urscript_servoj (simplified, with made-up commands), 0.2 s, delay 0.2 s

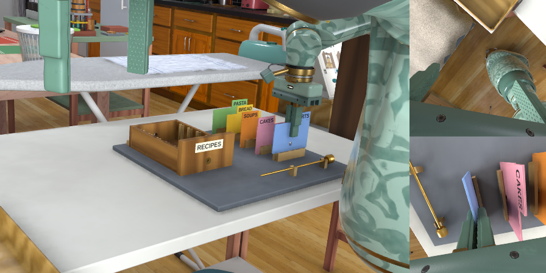R joints 81 80 -100 124 -131 84 -42, 343 -368 78, 0 0 -100, 90 -44 0, 3. L joints 151 87 -123 125 156 -135 91, 324 398 321, 0 0 -100, 0 -100 0, 110. Torso joints 354. Base. Camera 39 786 407, 40 -87 -29, -90 -43 7
right: servoj([1.4147, 1.3967, -1.7447, 2.1559, -2.2858, 1.4730, -0.7269])
right: rq_move(249)
left: servoj([2.6398, 1.5145, -2.1415, 2.1851, 2.7268, -2.3635, 1.5812])
left: rq_move(0)
set_torso([0.354])
set_base([0.000, 0.000, 0.0000])

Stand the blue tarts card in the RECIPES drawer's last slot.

right: servoj([1.5997, 1.3710, -1.6620, 2.1661, -2.2117, 1.7357, -0.8438])
right: rq_move(255)
left: servoj([2.6396, 1.5129, -2.1413, 2.1830, 2.7271, -2.3631, 1.5800])
set_base([0.000, 0.000, -0.0001])
